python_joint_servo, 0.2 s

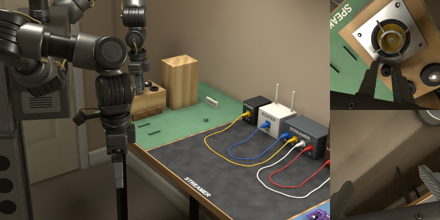R joints 19 129 -28 112 -70 32 101, 259 -627 1072, 0 0 -100, 0 100 0, 110. L joints 127 18 -139 138 -41 -2 173, 386 194 915, 6 -3 -100, 37 93 0, 23. Torso joints 686. Camera 227 -1757 1782, 12 89 -44, 99 -13 0
right.servo_j([0.323, 2.255, -0.492, 1.951, -1.228, 0.559, 1.771])
right.gripper.move(0.110)
left.servo_j([2.217, 0.322, -2.426, 2.410, -0.722, -0.039, 3.012])
left.gripper.move(0.023)
torso.move(0.686)

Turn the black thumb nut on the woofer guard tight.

right.servo_j([0.321, 2.255, -0.487, 1.955, -1.228, 0.558, 1.778])
left.servo_j([2.279, 0.259, -2.558, 2.404, -0.572, -0.038, 3.003])
